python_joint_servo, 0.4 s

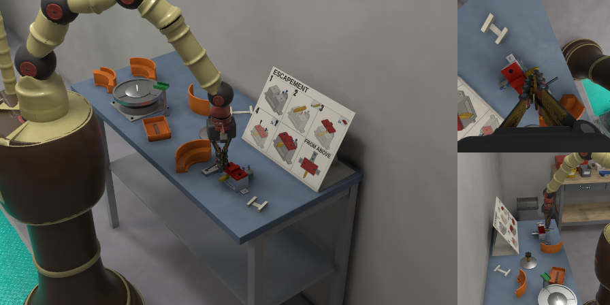R joints 38 31 35 83 2 32 -108, 496 -364 98, 0 2 -100, -93 37 0, 0. Torso joints 389. Base. Camera -357 -1878 1380, 41 71 -58, 86 -51 -1
arm.servo_j([0.669, 0.538, 0.603, 1.446, 0.026, 0.558, -1.880])
arm.gripper.move(0.000)
torso.move(0.389)
base.move(0.000, 0.000, 0.000)

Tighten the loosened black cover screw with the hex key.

arm.servo_j([0.545, 0.488, 0.633, 1.512, 0.022, 0.519, -1.754])
